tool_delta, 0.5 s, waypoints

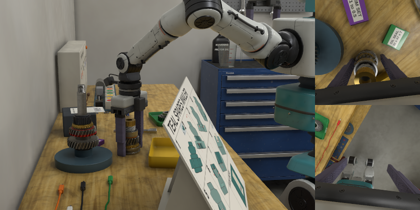R 408 112 1628, 0 100 0, 84 0 54, 128. L -80 414 1187, 0 100 0, 49 0 87, 82. Base. Camera 426, 0 23 97, 100 -1 0

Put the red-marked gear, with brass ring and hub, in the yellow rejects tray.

R500500500 L500496403500500500501 B500500500
